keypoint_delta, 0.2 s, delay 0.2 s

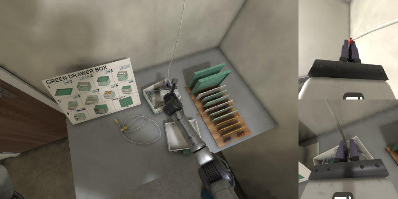R 97 687 403, -11 32 94, 99 0 12, 11. L 68 -344 390, 56 -66 50, -46 26 85, 5. Base. Head 17 66. Camera 802, 0 91 41, 100 0 0

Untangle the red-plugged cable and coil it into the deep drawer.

R500493501467501496533501503 L501500500503500496499502504 B500500500
